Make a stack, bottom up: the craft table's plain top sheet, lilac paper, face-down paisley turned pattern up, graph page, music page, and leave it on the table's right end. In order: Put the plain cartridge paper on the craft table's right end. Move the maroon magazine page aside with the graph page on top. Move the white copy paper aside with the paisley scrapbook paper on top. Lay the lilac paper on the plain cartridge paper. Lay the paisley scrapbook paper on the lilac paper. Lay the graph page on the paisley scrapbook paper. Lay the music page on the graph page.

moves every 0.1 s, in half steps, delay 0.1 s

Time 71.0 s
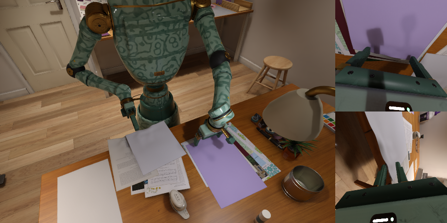C544 R458666390537550422521413455026e374619459 L543669373493598520408501461110e558598432

R516470538500502500500 L500526500
R550452522500504500505 L500518500
R574450509500506500500
R587460498 L500506500500500500500
R595478489
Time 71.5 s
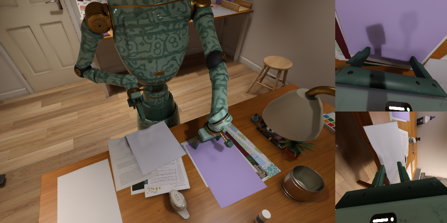C544 R469656398534550421520414454034e380624465 L543673373493598519408501461110e553598431

R598494480
R600500478e598536477
R600502480e597526473
R598504478
R598506478
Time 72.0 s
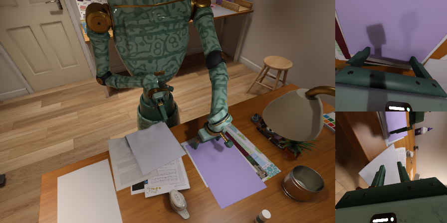C544 R494655393534550420519414454034e408635461 L543673373493598519408501461110e553598431

R596506479498500500500
R594508479 L500506502500500500493
R582512483
R567514489
R538510494e526492470
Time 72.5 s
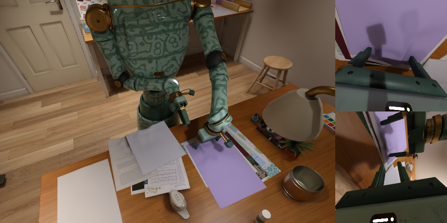C544 R520658387533550420520413454034e434635456 L543673373493598519408501461104e553598431

R510506498e496496460
R504508499e493496467 L500506502500500500492
R528514496e519492477
R542520495e536490482
R528512498e521492478
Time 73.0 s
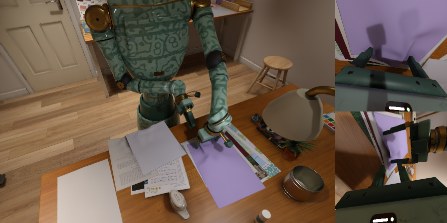C544 R529661386534550420519413454034e439633448 L543673373493598519408501461097e553598431

Re500494472
R506504499e500492474 L501506504502500500493
R524512498500498500500
R528516498 L503506504
hold
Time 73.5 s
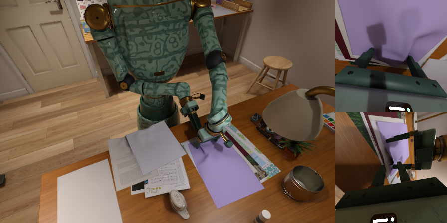C544 R534664386534550420519413454034e444631442 L543673373493598519408501461091e553597431

R502500500
hold
hold
R498504484
R495508466
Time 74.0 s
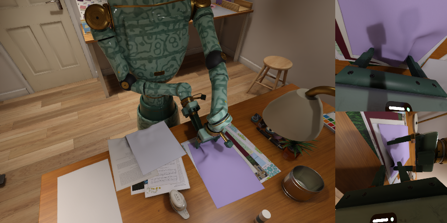C544 R535664385534550420519413454034e446630442 L543673373493598519408501461091e553597431

R498508460
R504506459
R509504464
R509504470
R508502476
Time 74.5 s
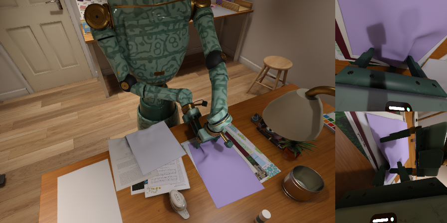C544 R536666375534550420520413454034e447628436 L543673373493598519408501461091e553597431

R509500480
R506500487
R505500491 L503504504500500500510
R501500494 L503496504
R501498496 L503486504502500500507
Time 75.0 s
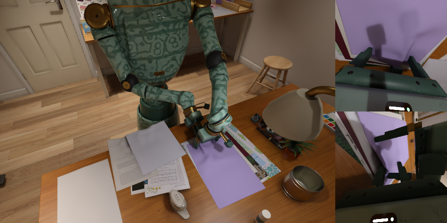C544 R537667371534550420519413454034e450626433 L543673373493598519408501461101e553598431

R500496500 L504472497
R500496502500500500489 L509458494500500500503
L533450503
R499502504500500500485 L559448513
R499504504 L573454525
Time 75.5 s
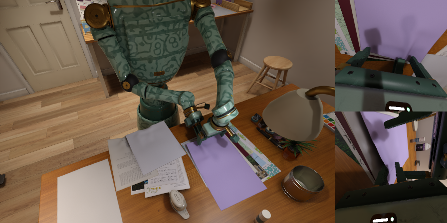C544 R537666370534550420519413454012e450625433 L548663373493598519408501461110e559597432

R499504504500500500488 L578462530
R499504504 L580466534
R499504504 L580466534
R498502502 L580466534
R498500502 L580464534
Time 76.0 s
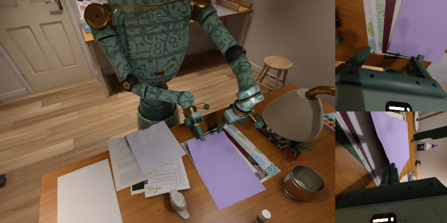C544 R537668371534550421520413454002e450626433 L570653381493598519408501461110e578597442

L580466534
R500496500 L576468531
R502476498 L558474523
R501450494502500502500e496498490 L539482518
R503424491507500503500e500494488 L520490509
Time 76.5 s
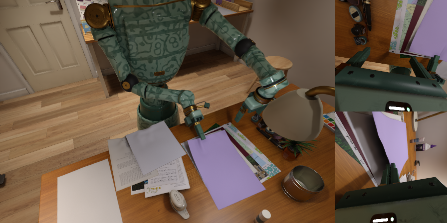C544 R537664371534551421520414454002e450626433 L589645389493598519408501461110e590592450

R504406489507500503500e508492489 L507496503
R504398487507502503500e519488491
R504394485507502503500
R506394485
R505396481
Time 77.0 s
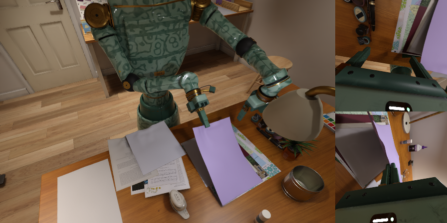C544 R538637368533556424522417448002e453623430 L591644390493598520408501461110e592592451

R503394479e533472479
R503394479e526464461
R501396478498500498500e521456452
R501400478496500499500e516450445
R501418482e513454451
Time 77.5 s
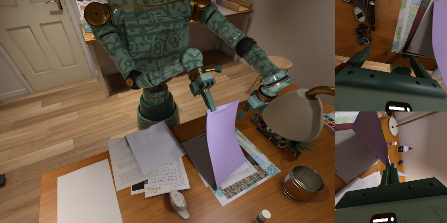C544 R539608361533555424521417449002e460614422 L591644390493598520408501461110e592592451

R500442486e512468472
R501470494e508484489
R500490500
hold
hold
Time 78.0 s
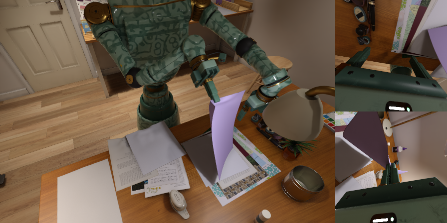C544 R540598359533555423521416450002e463607415 L591644390493598520408501461110e592592451

hold
hold
hold
L498498502
hold
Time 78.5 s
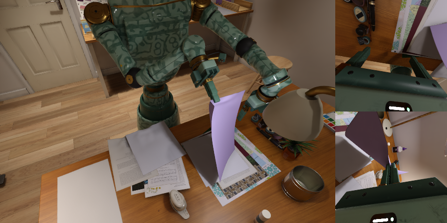C544 R540598359533555423521416450002e463607415 L591644390493598520408501461110e592592451

hold
hold
R475492498
R449486496500498500500
R424482492500496500500 L498498500
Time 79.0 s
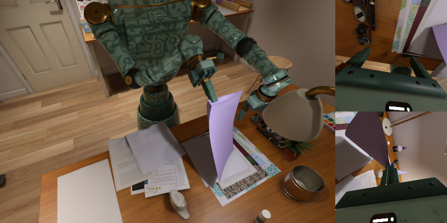C544 R538597359533555423521416450002e462608415 L591644390493598520408501461110e592592451

R405480487500496500500
R398482480
R399486473500498500500
R401492463e432514482
R402496455
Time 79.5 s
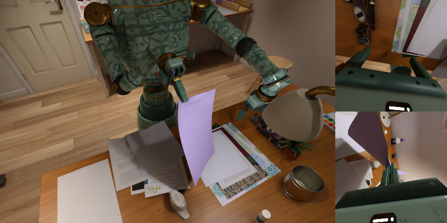C544 R513593354536554424522416451002e447616414 L591644390493598520408501461110e592592451

R403500449
R405500448
R407500448
R407502448
R409504448
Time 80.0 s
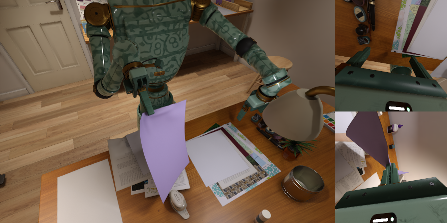C544 R483592339536554424523416451002e427617409 L591644390493598520408501461110e592592451

R408504446
R410502441
R415504436498500498500
R420506432e455482495
R426508427e470480491
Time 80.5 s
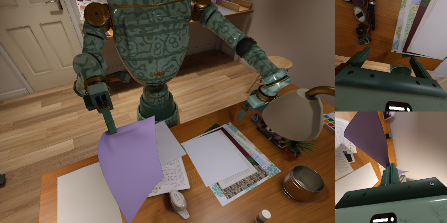C544 R459594322537553424522415452002e407613407 L591644390493598520408501461110e592592451

R431508422
R436510417
R440510412
R444512412
R446512413
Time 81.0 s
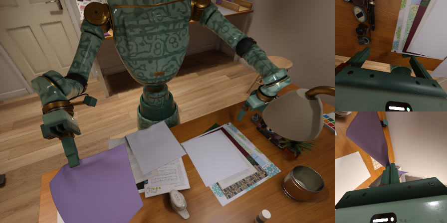C544 R440597299537553424522415452002e401604402 L591644390493598520408501461110e592592451

R446512415
R439522437
R436534466
R443542513
R456546554e457556549
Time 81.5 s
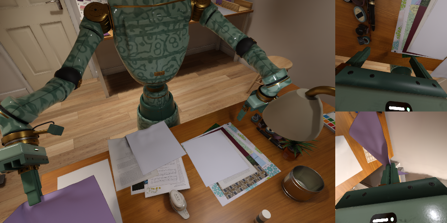C544 R423603283537552423522415452002e402593394 L591644390493598520408501461110e592592451

R463548573
R467548574
R469550574500500498500
R471552573
R471556571e467538574
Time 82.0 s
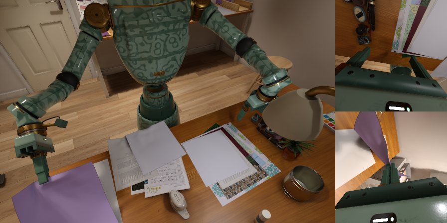C544 R414615300536552422522415453002e388608412 L591644390493598520408501461110e592592451

R470560567e475536573
R474564565e477530572
R475568563500498498500e481528570
R476570556e490526566
R478574552e497524559
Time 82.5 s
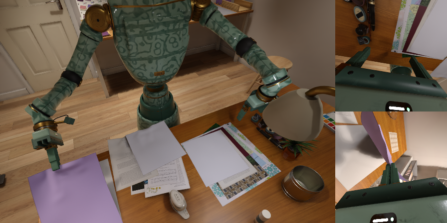C544 R405633320537551422521414454002e380617432 L591644390493598520408501461110e592592451

R481578546e502520552
R482580539498500500500e507518545
R487576532e512516535
R490568526e514514524
R491558520
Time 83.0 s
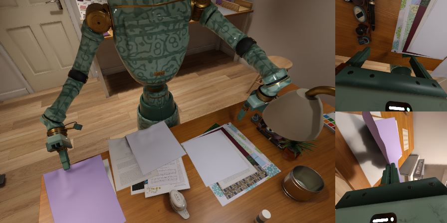C544 R400653330537550422522414454002e381622445 L591644390493598520408501461110e592592451

R493550517
R494546513500500498500
R496538511
R499522506
hold
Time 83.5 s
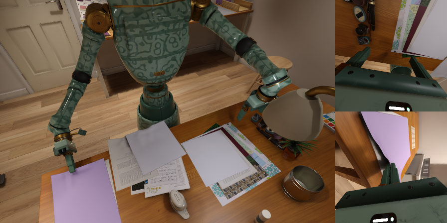C544 R398668335537550422521413454002e384625448 L591644390493598520408501461110e592592451

hold
hold
hold
R506498501
R513498504
R515500504
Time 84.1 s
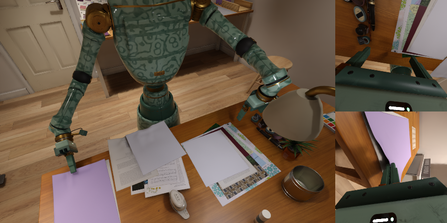C544 R399668335537550422521414454002e384625448 L591644390493598520408501461110e592592451

R515498504498500500524
R510492500
R504490499
R494492515
R483496535
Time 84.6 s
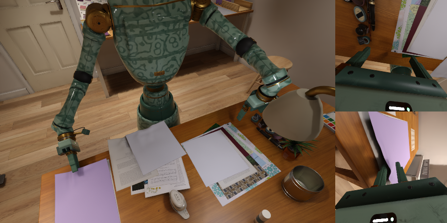C544 R402666335537550421521413455026e385626449 L591644390493598520408501461110e592592451

R477498548e487498545
R478498554e488496551
R489494558500500498503e489494556
R504490562500498498509e492494562
R531482570e503496570
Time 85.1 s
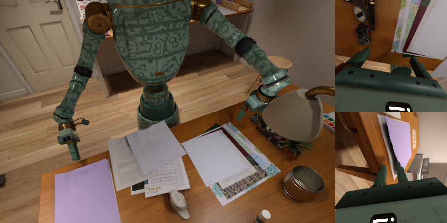C544 R397665350537550422521413455035e381624462 L591644390493598520408501461110e592592451

R554474574498496498507e514498577
R567472577498494498500e524498575
R572472574498494498507e532498574
R574474571496494499500e538498571
R578480571e545498568
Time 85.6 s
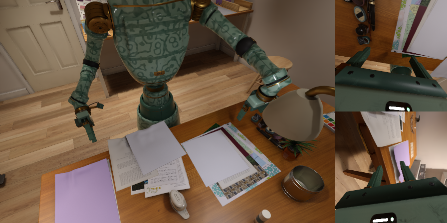C544 R413659370540548422522412457049e386624483 L591644390493598520408501461110e592591451

R584490568497496496500e559498564
R587500561e570498558
R590510555e575498551
R591518550e578496544
R591522548e577490540
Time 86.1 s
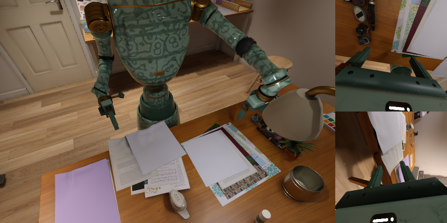C544 R437659388542547423522412459049e404623500 L591644390493598520408501461110e592592451

R588526547e560486533
R583532541e532488521
R574534533e511496506
R549538519e497506492
R525540504500498500500e493512483
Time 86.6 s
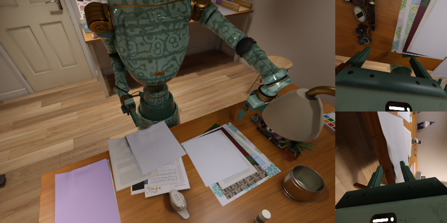C544 R458667398542547422522412459049e418621508 L591644390493598520408501461110e592592451

R510524498e494508487
hold
hold
hold
hold
Re487502496
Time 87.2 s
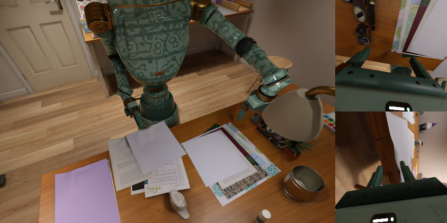C544 R461672398543547423523412459049e417622505 L591644390493598520408501461110e592592451

Re476504492
R500500500e474502490
R502500498e480504489
R511498490e496508486
R517496481e514512484
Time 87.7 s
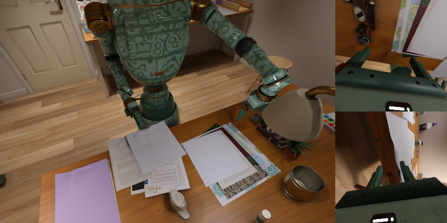C544 R462672398543547423523412459049e412623504 L591644390493598520408501461110e592592451

R523496476e525514482
R523496476e525514482
R521496478e520512483
R516494483500500500485e514508486
R507492493e507504495
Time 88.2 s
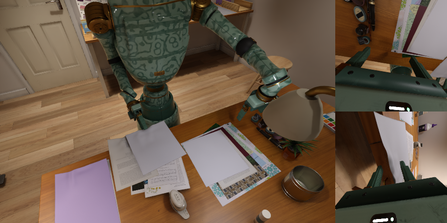C544 R468671392543547423523412459049e417626499 L591644390493598520408501461110e592592451

R502488498500500500469
R500488500
R500490500
Re491500495
Re480502491
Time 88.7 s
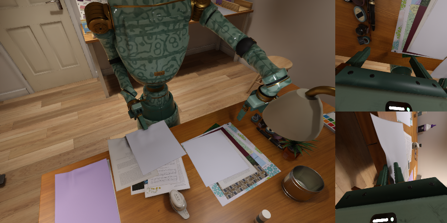C544 R468669391543547423523412459016e418627498 L591644390493598520408501461110e592592451

R500498500500500500484
R500492500
R500490500
hold
R501490496
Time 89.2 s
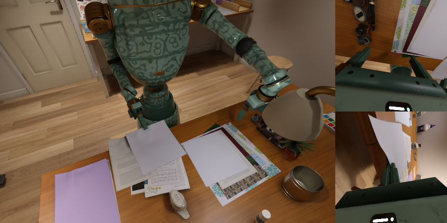C544 R468667391543547423523412459002e416627498 L591644390493598520408501461110e592592451

R508472485502500502500
R514450473507500503500e517514477
R521432464509500505500e511522456
R523420456509500507500e514528435
R523416452509500507500e517530416
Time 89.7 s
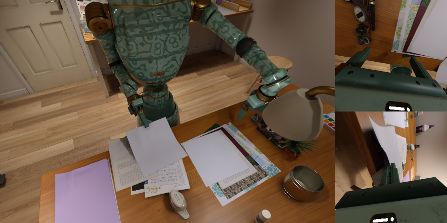C544 R472655384542552425525415455002e419630492 L591644390493598520408501461110e592592451

R524416448509500505500e515528400
R524420444e528520398
R523422440
R524424435498498500500e536504397
R522426432e530496394
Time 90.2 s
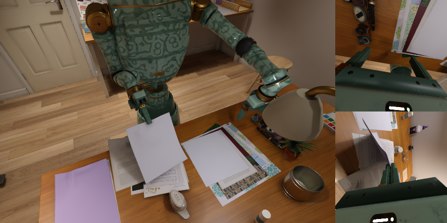C544 R478635370540556428527417450002e427636467 L591644390493598520408501461110e592592451

R520428432498500498500
R519434440498500498500
R517448455
R509466470498500500500
R502484488
